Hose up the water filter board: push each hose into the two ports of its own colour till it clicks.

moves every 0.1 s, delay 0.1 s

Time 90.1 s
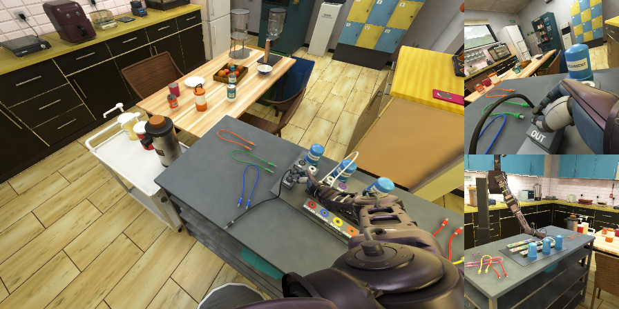C550 R568674363422549539545500589003t514528604i513549605m506538553r492536547l481536543e583602288 E480550

R501499498493500489500t502516494i503485494
R501500498494500490500t501519493i503482493
R500501498496500494500t502522491i504480491
R500501498498500497500t501524490i503477489
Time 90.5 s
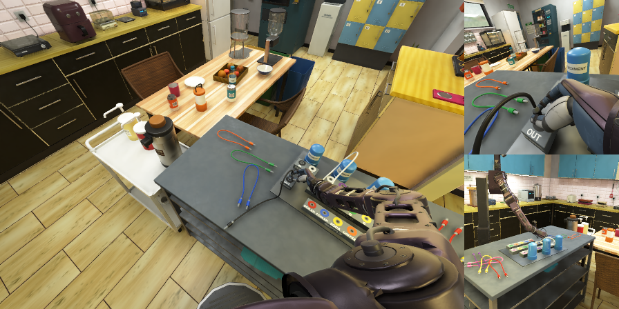C550 R569675363430563534546502589003t515528604i514549605m506538553r492536547l481536543e589595287 E480550

R500501498t501526488i505474487
Rt502527488i506473486
hold
Rt502528486i505472484
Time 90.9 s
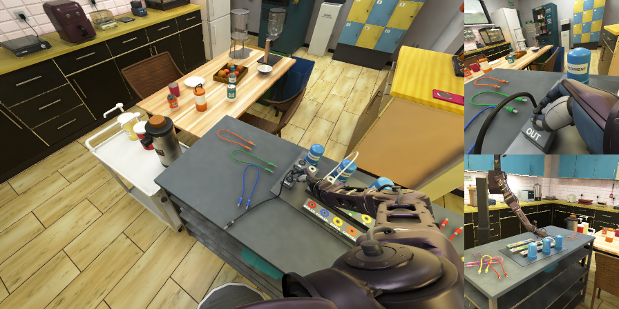C550 R569675363431564534545502589002t514529604i514549605m506538553r492536547l481536543e590595287 E480550

R502502497501500501500t502529485i506471483
R502503495502500501500i506470483
R501505495
R501507496500500500500
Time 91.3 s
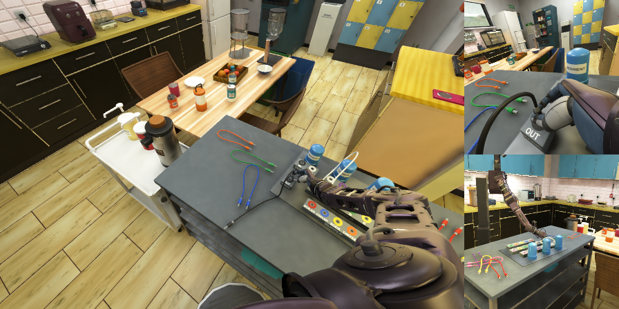C550 R569675362430563535545501589002t515529604i514549605m506538553r492536547l481536543e589595287 E480550

R500509497
R500509497
R500509496
R500510495
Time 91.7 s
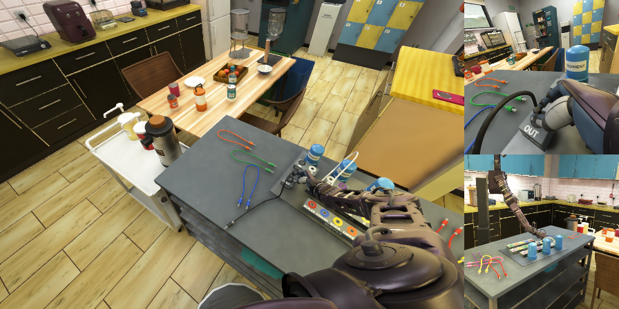C550 R570677362430562536545500589001t516530604i514549606m506538553r492536547l481536543e587598287 E480550

R499512495
R499513495
hold
R500508495
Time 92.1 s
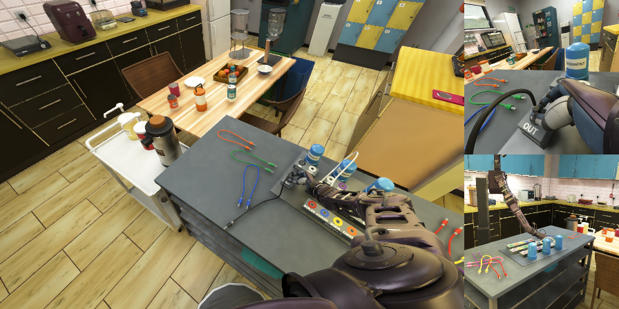C550 R570678362430562536546500589001t517530604i514550606m506538553r492536547l481536543e586599288 E480550

hold
hold
R500501497t499527487i505470484
R500495499t499524489i504472486
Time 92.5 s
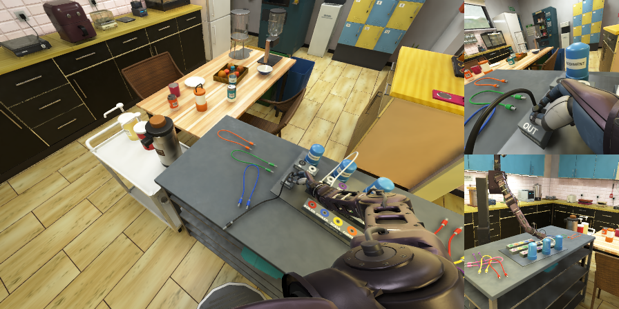C550 R570678362430562536546500589001t517530604i514550606m506538553r492536547l481536543e585600288 E480550

R500495499t499523490i504474487
Rt500522490i504475488
Rt501522491i504476489
Rt502521491i504477489
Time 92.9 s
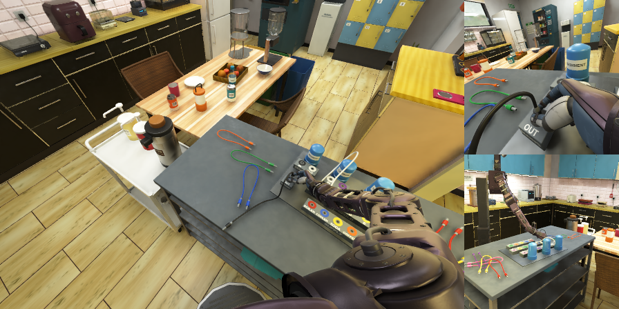C550 R569677362430563535545501589002t515529604i514550606m506538553r492536547l481536543e587597286 E480550

hold
Rt501514495i502485494
Rt500503499i500496499
Rt500498500i500501500
Rt500497500i500503500
Rt500494500i500506500m500500501r500500501l500500501
Rt499493500i500507499m500498503r500499504l500498502
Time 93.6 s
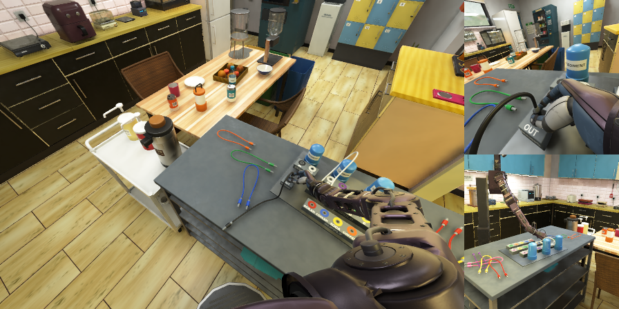C550 R569677362430563535545501589006t515527604i513552606m506538553r492536547l481536543e587597287 E480550

Rt499495500i500505499m500497505r500499503l501498505
Rt499498500i500501499m500500505r500498505l500499503
R500498499t499498500i500502500m500500505r500500503l501498503e500497503
R505494496m500501505r499501503l501499502
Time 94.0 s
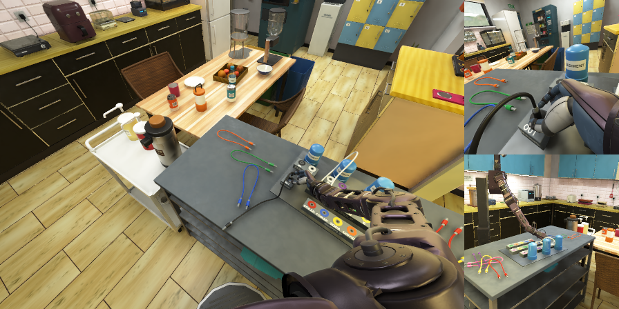C550 R569677362430563535545501589014t514521604i513558605m506536558r492535551l482534547e587597287 E480550

R512489491r500500502l501499502
R521485481l500500502
R528482472i499500500
R529483463r500499501
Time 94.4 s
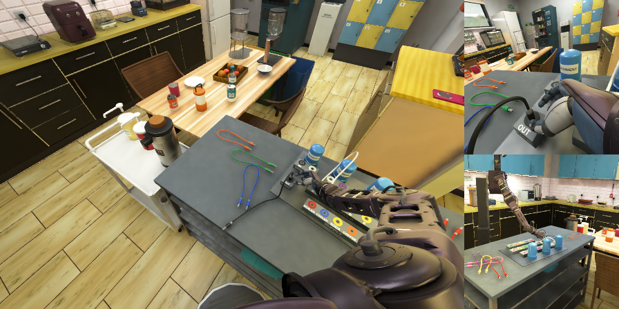C550 R574673358430563535545501589016t513520604i513560605m506536562r492535554l482532549e593592285 E480550

R526482460
R523473463
R519465469r500500501
R514465477
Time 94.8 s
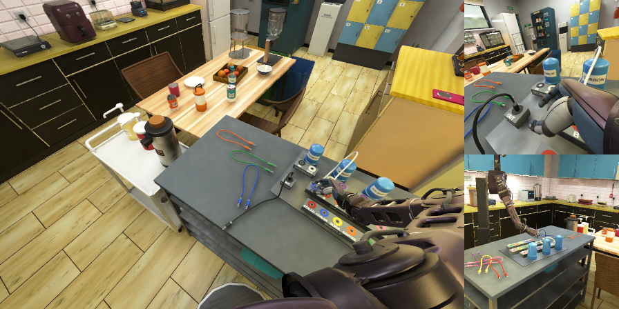C550 R586665342431563535546501589016t513519604i512560605m506537562r492534555l482532550e603579278 E480550

R509473485
R504486493
hold
hold
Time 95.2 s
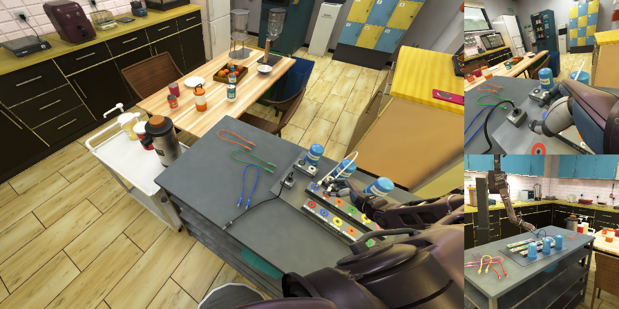C550 R591654335430563535546501589016t513519604i512560605m506537562r492534555l482532550e608566275 E480550

hold
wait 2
R498499501
hold
hold
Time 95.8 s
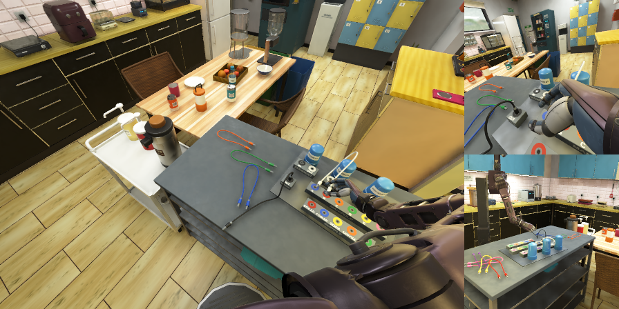C550 R591654335430563535545501589016t513519604i512560605m506537562r492534555l482532550e608566275 E480550

R499500500
hold
R499498500
R499492499
R499483499
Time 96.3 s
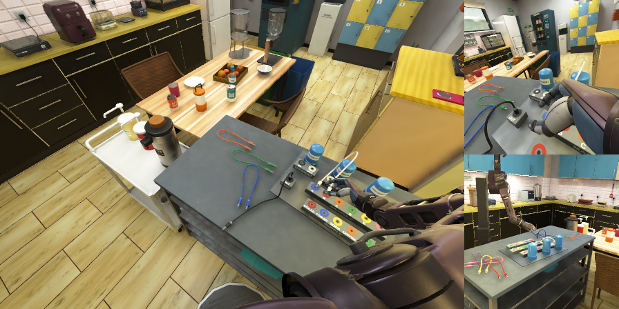C550 R591653336430563535545501589016t513519604i512560605m506537562r492534555l482532550e608566275 E480550

R498471499
R498460500
R498454500
R498452500e501457491
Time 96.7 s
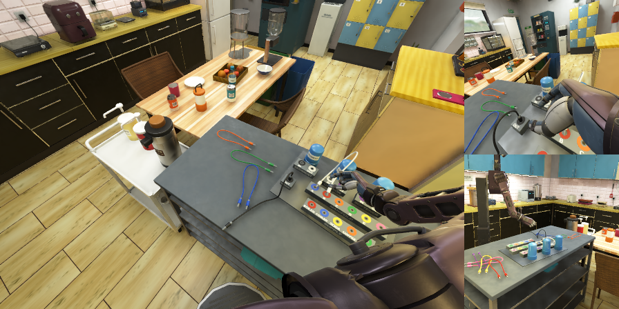C550 R591640336431563535546501589016t513519604i512560605m506537562r492534555l482532550e609555274 E480550

R498450500
R499449499
R499451499
R498453500
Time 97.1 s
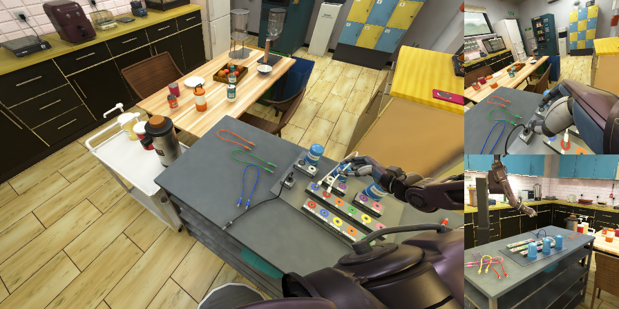C550 R591616335431563535546501589016t513519604i512560605m506537562r492534555l482532550e608531269 E480550

R498461500
R498471500
R498485501
hold
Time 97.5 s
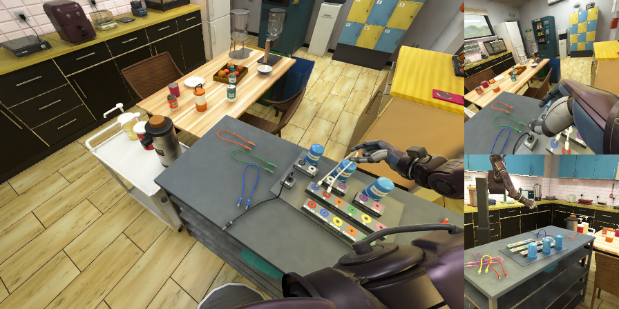C550 R591604335431563535546501589016t513519604i512560605m506537562r492534555l482532550e605522266 E480550

R499500500
R499500500
hold
R498503500e500504501
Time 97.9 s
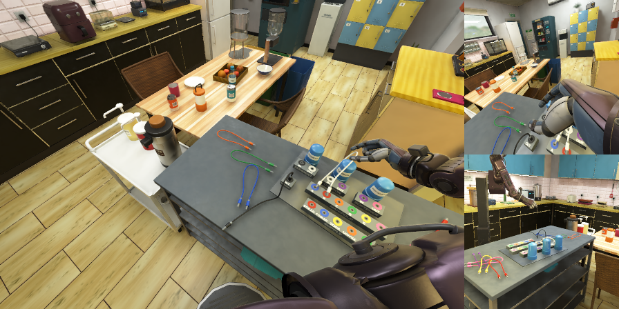C550 R591604335430563535545501589016t513519604i512560605m506537562r492534555l482532550e604521266 E480550

R498507500e500509501
R499512500e500513500
R499516500e500517500
R499520500e500521500
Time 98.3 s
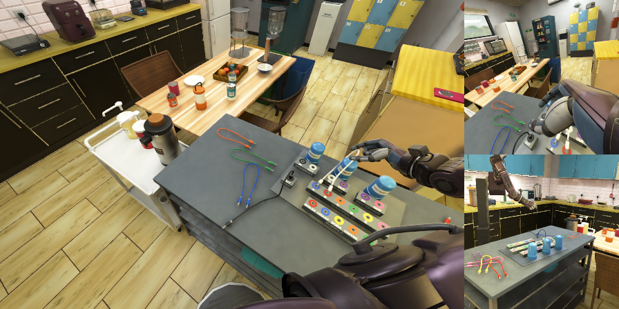C550 R591604336430563535545501589016t513519604i512560605m506537562r492534555l482532550e605520266 E480550

R498523500e501524501
R498527500e502527502
R499526500e502527502
R499523500e501524501
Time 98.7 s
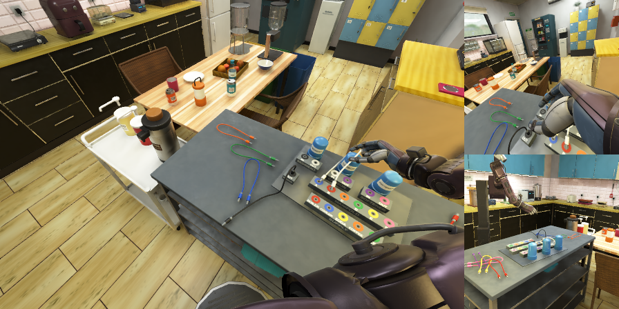C550 R591605336430563535545501589016t513519604i512560605m506537562r492534555l482532550e605521266 E480550

R498520500e500522500
R498520500e500522500
R498521500e500522501
R499521500e500522501
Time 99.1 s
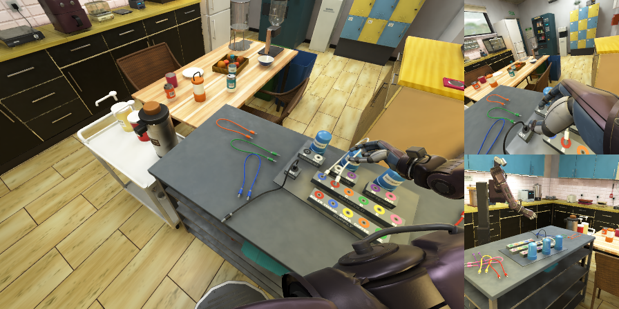C550 R591605336430563535545501589016t513519604i512560605m506537562r492534555l482532550e605521266 E480550

R499521500e500522501
R499520500e500521500
R498521499e500522500
R498522499e500523500
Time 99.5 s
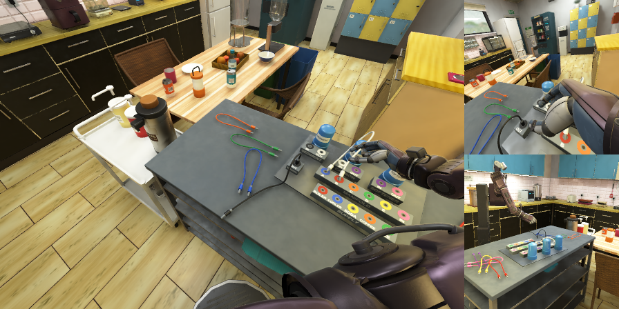C550 R591605336430563535545501589016t513519604i512560605m506537562r492534555l482532550e605522266 E480550

R499523500e500524501
R499523500e500524501
R498522500e500524501
R498522500e500523500
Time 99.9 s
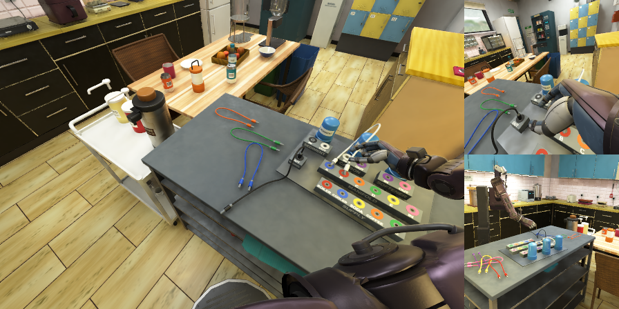C550 R591605335430563535545501589016t513519604i512560605m506537562r492534555l482532550e605521266 E480550

R499522500e501524500
R499522500e501523501
R499519500e500520501
R498519500e500520501
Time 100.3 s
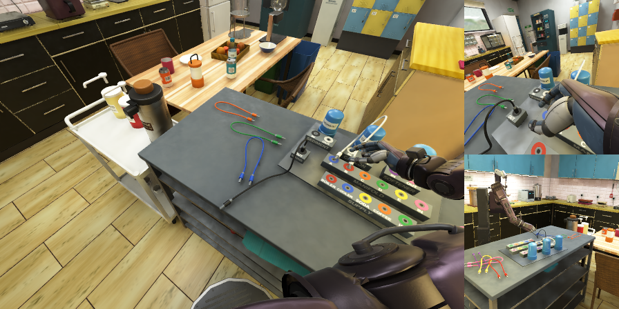C550 R591606336430563535545501589016t513519604i512560605m506537562r492534555l482532550e605522266 E480550

R498518500e500520500
R499519500e500521500
R499521500e500522501
R499521500e500522501
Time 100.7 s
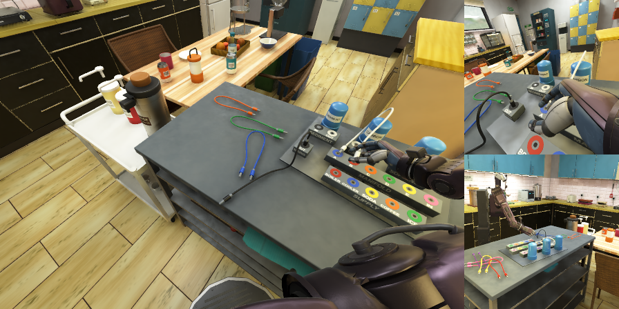C550 R591605336430563535545501589016t513519604i512560605m506537562r492534555l482532550e605521266 E480550

R499517500e499519500
R499512500e498515499
R498508500e499510499
hold
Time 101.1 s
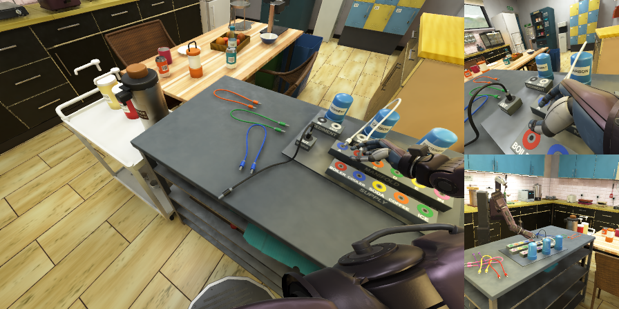C550 R591603336430563535545501589016t513519604i512560605m506537562r492534555l482532550e605520266 E480550

R499501500
hold
hold
hold
R500498502499496498500
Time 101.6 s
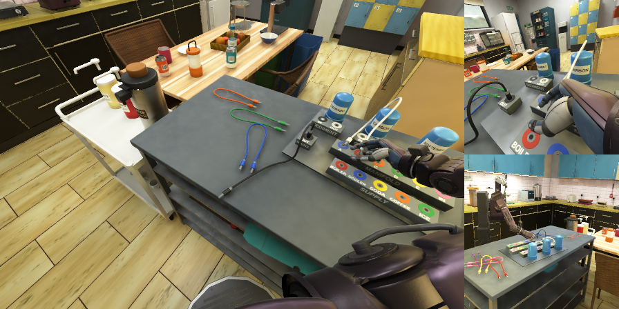C550 R591604336430563535545501589016t513519604i512560605m506537562r492534555l482532550e605521266 E480550

R501495505499492495500
R502493508499489492500
R503492511499486491500
R504492513499485490500
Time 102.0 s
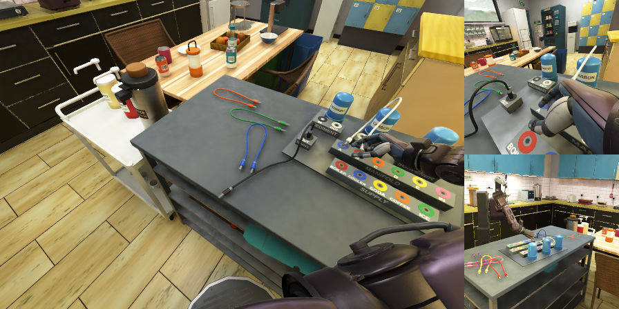C550 R592602338432569525534499594016t513519604i512560605m506537562r492534555l482532550e603519268 E480550

R504493514500485490500
R505493515501485491500
R505494516501485491500
R505495517501485490500
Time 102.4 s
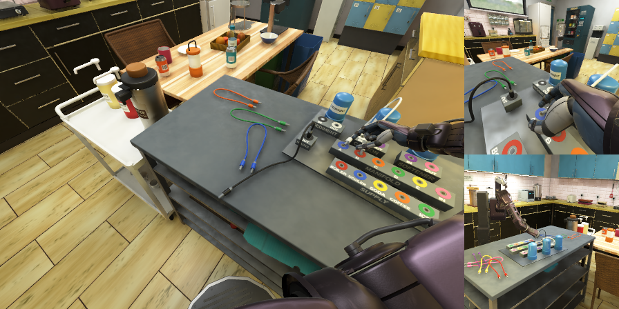C550 R595599343438578510511496599016t513519604i512560605m506537562r492534555l482532550e600518275 E480550

R505495517502485490500
R505496516503485491500
R505497514503485491500
R504497512504485491500
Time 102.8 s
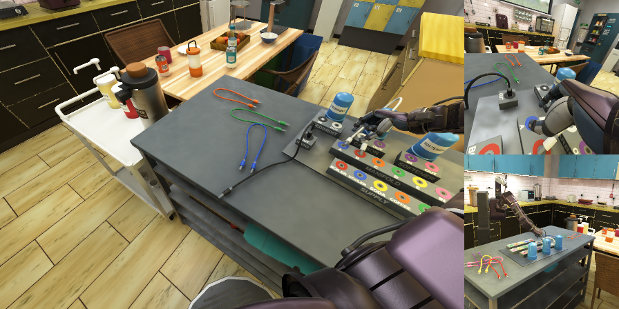C550 R598598350448586500488493599016t513519604i512560605m506537562r492534555l482532550e598521283 E480550

R503497510505485491500
R501497507505486492500
R501497505505485492500
R500498504506485492500
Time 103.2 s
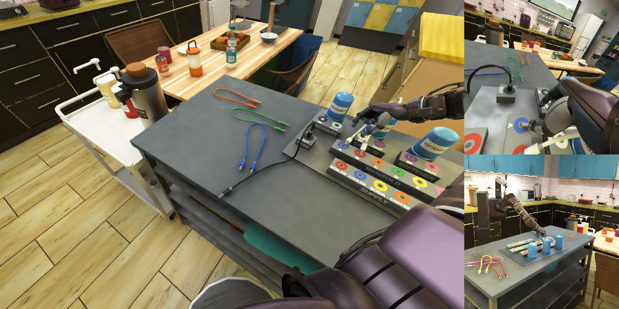C550 R600597354460592495466490594016t513519604i512560605m506537562r492534555l482532550e597525287 E480550

R499499503506485492500
R499502502506485493500
R499504501507486493500
R499508501507487494500
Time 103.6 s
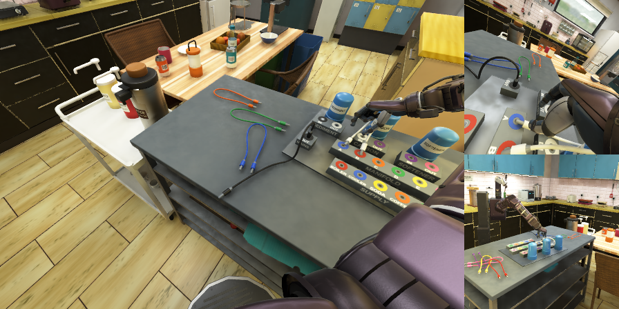C550 R600597355472596496445488582016t513519604i512560605m506537562r492534555l482532550e596527290 E480550

R499512500505490496500
R499513499503494498500
R499511499501498499500
R499506499
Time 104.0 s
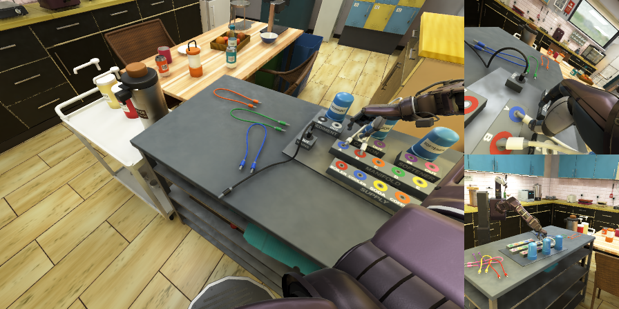C550 R600602356477597499434486574016t513519604i512560605m506537562r492534555l482532550e597532291 E480550

hold
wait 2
R499500499
R499501500t500503500i501496500
R499504500t500510498i501490498m500500498r500500498l500501499
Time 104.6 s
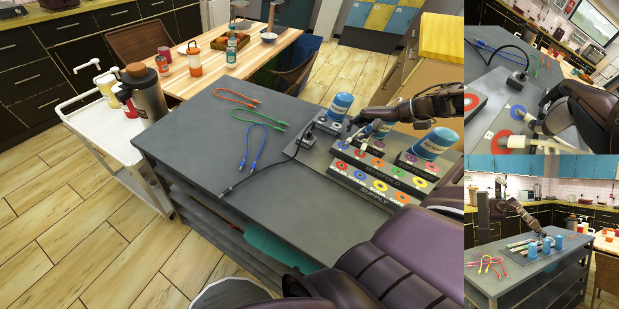C550 R601603356478597499434486574016t513519604i512560605m506537562r492534555l482532550e597533291 E480550

R499507500t500504499i501495499m499500500r499500500l500501500
R499509500t499499500i499501500r500500501l500500501
R499510500499500501500i499505501m500500501r500500501
R500511500
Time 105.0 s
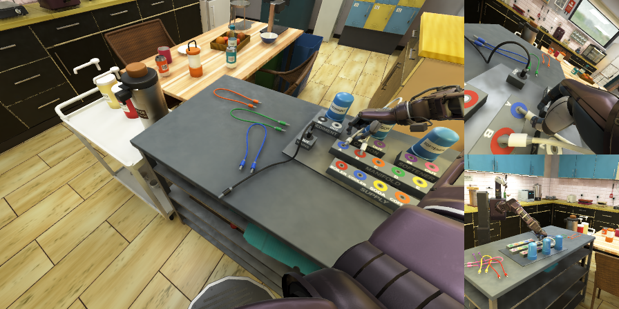C550 R601606356478597498434486574008t513525603i513554604m505536562r491534555l482533550e598535292 E480550

R500510499
R499508499
R498505499
hold
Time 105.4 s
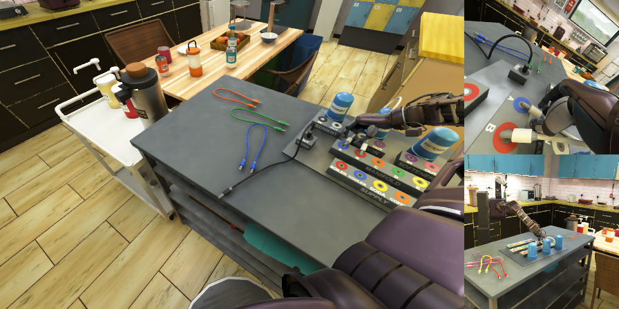C550 R601611356477597497434486574013t512522604i512557605m505537562r492534556l482533550e598539293 E480550

hold
hold
hold
hold
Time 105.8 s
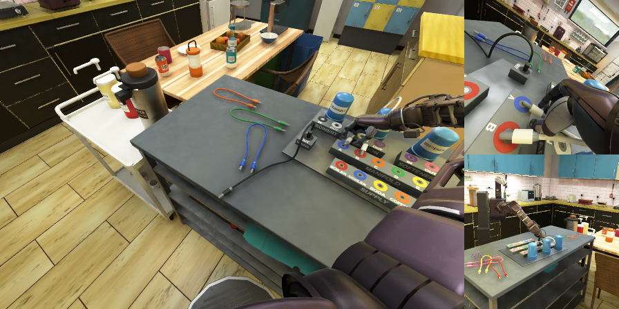C550 R601611356477597498434486574013t512521604i512557605m506537562r492534556l482533550e598540293 E480550

R499499498
hold
hold
hold
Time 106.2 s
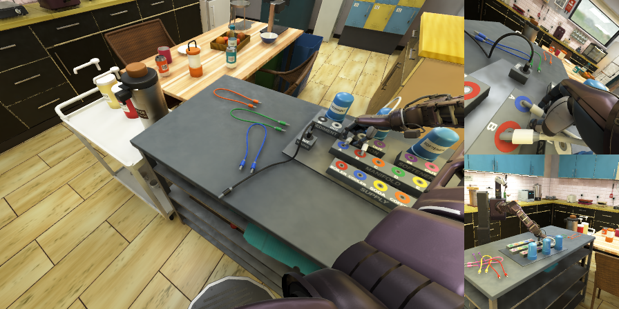C550 R601611356477597498434486574013t512521604i512557605m506537562r492534556l482533550e598539293 E480550

Rt500504500i500496500
hold
R499500499t500504500i500495500
Rt500503500i500495500
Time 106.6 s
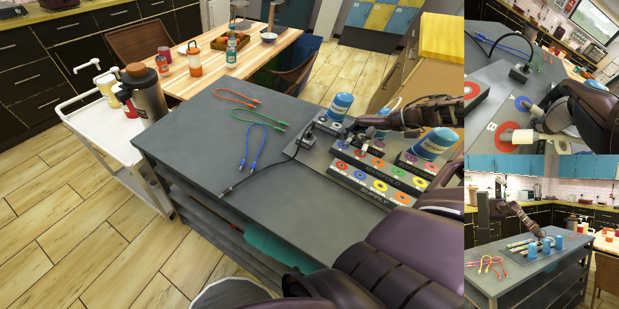C550 R601611356477597498434486574008t513525604i513554605m506537562r492534556l482533550e598540293 E480550

Rt500503500i501495500
R499499499t500503500i501495500
Rt500503500i500498500
Rt501505499i501494498r500500499l501500499
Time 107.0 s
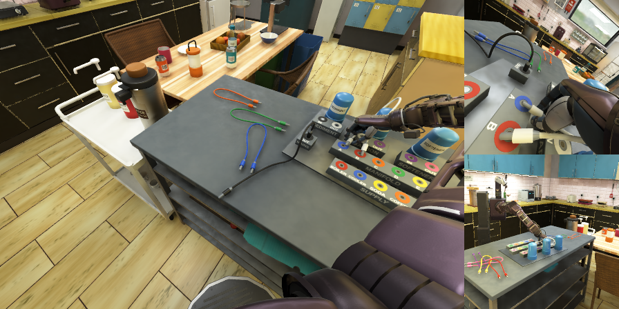C550 R601611356477597498434486574004t513527604i513551606m506537562r492534556l482533550e598540293 E480550

Rt501512496i502487495m500500498r500500497l501500498
Rt502518493i503481492m500500497
Rl501500498
Rt502518493i503482492m500500497r500500498l501500498
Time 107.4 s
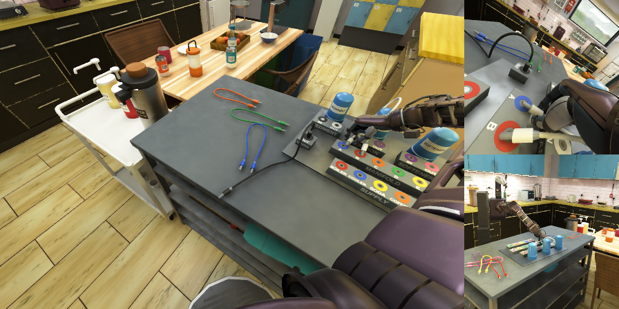C550 R601611356477597498434486574002t513528604i513549605m506537560r492534553l482533548e598540293 E480550

R499497499m500500497r500500498
R499493499r500500498l500500498
R499488499i496482492m500500497r500500498l500500498
R498484499i494486494r500500498
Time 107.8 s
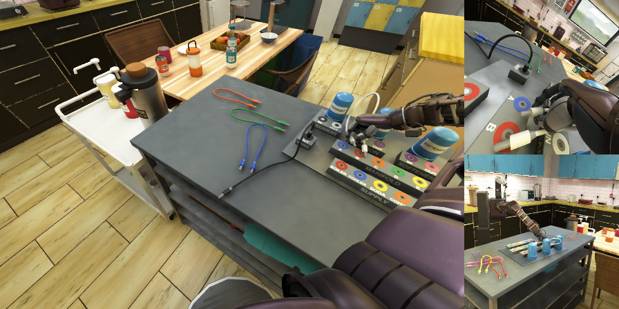C550 R601609356477597498434486574000t509531603i521546605m506537556r492534551l483533546e598538293 E480550

R498485499e497490500
R499492499i500488494m500500498r500500498l500501498
hold
R499499499t504509497m500501498r500501498
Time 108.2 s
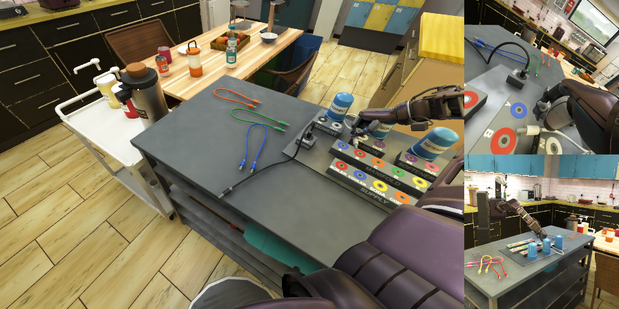C550 R601605356477597498434486574000t511537601i518539603m506537554r492534549l482533544e597535293 E480550

Rt504510497l500501499
Ri499490495
R498494498t504510496r499501499
R497485497t504505499i498494498l500501499
